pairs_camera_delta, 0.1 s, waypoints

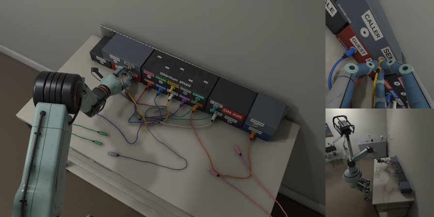R -161 -157 1216, 46 -57 68, 83 1 -55, 5, tips 0 -11 145, 8 5 144, -9 6 145. Base. Camera 1046, 2 -52 -86

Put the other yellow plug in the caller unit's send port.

position x=+4 y=-6 z=+4 rotation rx=-0.1 ry=-0.2 rz=-0.3 grip=+20 thumb thumb_x=+0 thumb_y=+25 thumb_z=-16 index index_x=-29 index_y=-16 index_z=-25 middle middle_x=+30 middle_y=-19 middle_z=-27 | base forward=+0 left=+0 turn_left=+0.0
